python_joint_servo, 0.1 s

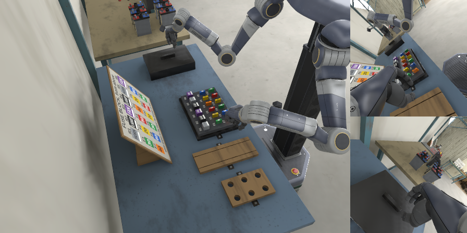R joints 8 40 22 88 -41 -95 33, 487 -479 150, -1 0 -100, 22 -98 0, 30, tips 15 24 124, 21 69 125, 4 69 125, -12 70 122, -28 72 109. L joints 65 49 -69 102 85 -95 -57, 397 190 138, 1 -2 -100, -5 100 -2, 17, tips 15 -31 124, 23 -63 126, 6 -63 125, -10 -40 64, -21 -39 59. Torso joints 590. Base. Camera 785 795 993, -13 -65 -75, -95 29 -8
right.servo_j([0.146, 0.707, 0.390, 1.532, -0.719, -1.660, 0.577])
right.gripper.move(0.030)
right.move_thumb(0.015, 0.024, 0.124)
right.move_index(0.021, 0.069, 0.125)
right.move_middle(0.004, 0.069, 0.125)
right.move_ring(-0.012, 0.070, 0.122)
right.move_little(-0.028, 0.072, 0.109)
left.servo_j([1.132, 0.859, -1.206, 1.784, 1.486, -1.653, -1.001])
left.gripper.move(0.017)
left.move_thumb(0.015, -0.031, 0.124)
left.move_index(0.023, -0.063, 0.126)
left.move_middle(0.006, -0.063, 0.125)
left.move_ring(-0.010, -0.040, 0.064)
left.move_little(-0.021, -0.039, 0.059)
torso.move(0.590)
base.move(0.000, 0.000, 0.000)

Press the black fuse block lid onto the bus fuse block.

right.servo_j([0.142, 0.774, 0.387, 1.383, -0.805, -1.655, 0.747])
right.move_index(0.021, 0.070, 0.126)
right.move_middle(0.004, 0.070, 0.125)
left.servo_j([1.190, 0.915, -1.159, 1.696, 1.553, -1.723, -1.112])
left.move_index(0.024, -0.063, 0.126)
left.move_ring(-0.010, -0.040, 0.065)
left.move_little(-0.021, -0.039, 0.060)
